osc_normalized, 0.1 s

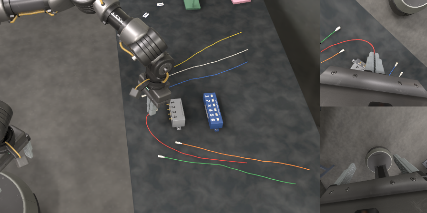R 457 7 181, 0 0 -100, 0 -100 0, 110. L 607 441 65, -4 -9 -99, -90 44 0, 3. Camera 1084 -360 1229, -31 55 -78, 86 51 2

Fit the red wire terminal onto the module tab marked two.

[0.000, 0.000, 0.000, 0.000, 0.000, 0.000, -1.00, 0.001, 0.046, -0.030, 0.003, -0.003, -0.143, 1.00]
